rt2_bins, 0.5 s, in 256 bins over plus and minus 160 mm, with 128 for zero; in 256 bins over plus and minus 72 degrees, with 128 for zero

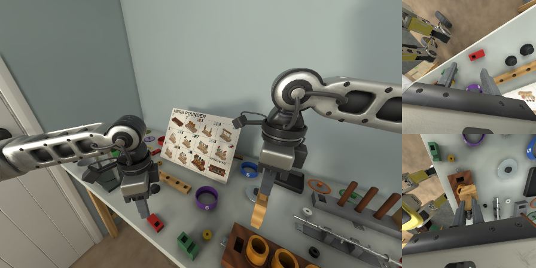R 381 -62 239, 0 -1 -100, 96 -27 0, 13. L 329 230 151, 0 0 -100, 87 49 0, 55. Base. Camera 129 24 477, 87 23 -44, 26 -97 0

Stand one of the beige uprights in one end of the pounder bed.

0 110 151 96 128 128 128 255 128 128 128 128 128 128 127 128 128 128
